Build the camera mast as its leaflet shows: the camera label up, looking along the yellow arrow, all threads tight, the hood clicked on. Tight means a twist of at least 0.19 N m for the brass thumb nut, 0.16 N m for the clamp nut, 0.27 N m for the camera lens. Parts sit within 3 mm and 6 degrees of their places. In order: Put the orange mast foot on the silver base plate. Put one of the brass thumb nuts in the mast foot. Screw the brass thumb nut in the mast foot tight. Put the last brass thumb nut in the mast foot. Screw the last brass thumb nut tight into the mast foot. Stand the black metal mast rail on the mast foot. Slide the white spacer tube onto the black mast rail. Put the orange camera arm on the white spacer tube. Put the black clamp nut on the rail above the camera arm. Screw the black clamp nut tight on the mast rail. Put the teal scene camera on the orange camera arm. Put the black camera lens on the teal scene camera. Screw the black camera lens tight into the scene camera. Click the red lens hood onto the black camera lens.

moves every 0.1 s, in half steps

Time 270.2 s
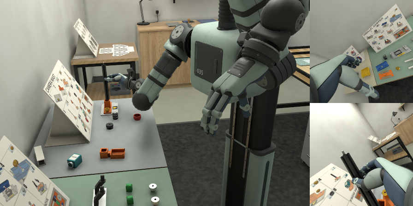C525 R432633620401500488488500599013t516525604i514552605m503550604r490548600e483627537 L531566376501600500587500549081t513510603i518411604m503411605r489410602e547502446

R498504500504498502500
R498506498508496503500t501532484i503480492r500499500
R500506500
R502504502t499531485i502478491
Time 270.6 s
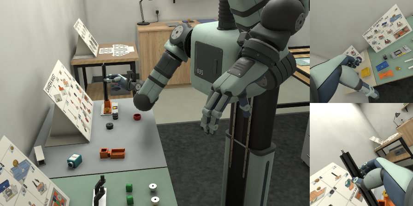C525 R431634619401500486486496599013t517526604i520553606m503551605r490549601e484628538 L531566376501600500587500549081t513510603i518411604m503411605r489410602e547502446

R502504500t499531485i498475489r500498499
R502504500
R502502500
R502502500t500532485i499478490m501490495
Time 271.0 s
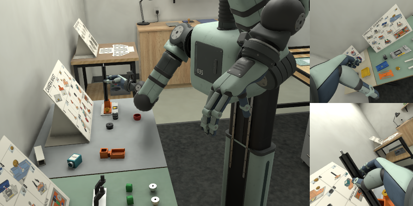C525 R431635619401500486486496599013t515526604i516552606m503551605r490549601e485628539 L531566376501600500587500549081t513510603i518411604m503411605r489410602e547502446

R502506500
R502510500
R502510500
R502498500
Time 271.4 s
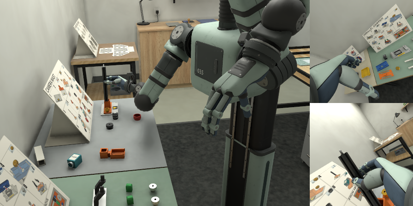C525 R431636619401499486486495599014t516525604i518552606m504550605r490549601e485628539 L532566376501600500587500549081t513510603i518411604m503411605r489410602e547502446

Rt498532484m500491496
R500498502
hold
hold
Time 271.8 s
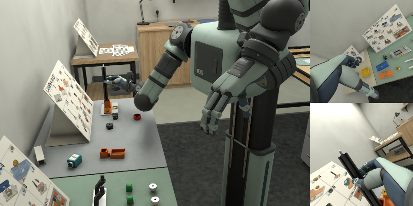C525 R431636619401500486486496599014t515525604i518552606m504551605r490549601e485628539 L531566376501600500587500549081t513510603i518411604m503411605r489410602e547502446

hold
R502498500
R502496500
R502494500
